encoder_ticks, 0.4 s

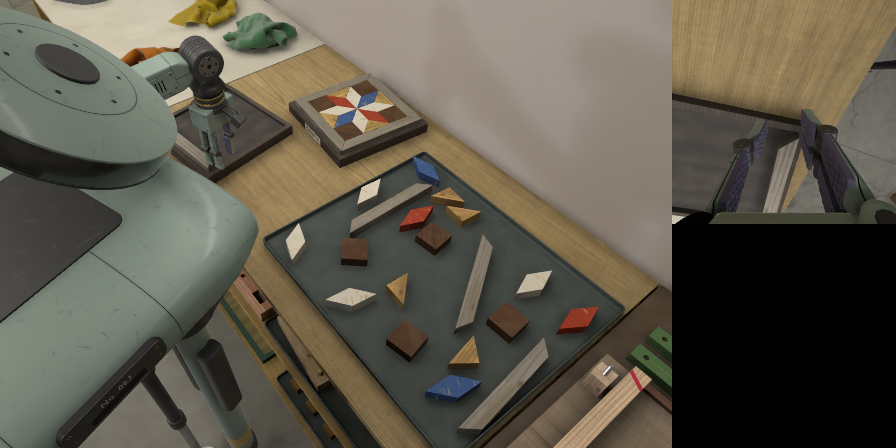R joints -101 106 73 118 68 96 67, 539 247 86, 0 1 -100, -100 -3 0, 40. Torso joints 610. Base. Camera -64 -473 882, 54 36 -76, 55 -83 -1
900,3258,2883,3394,2822,3144,2811,40,610,0,0,2048

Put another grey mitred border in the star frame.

965,3293,2845,3515,2758,3097,2507,40,610,0,0,2048
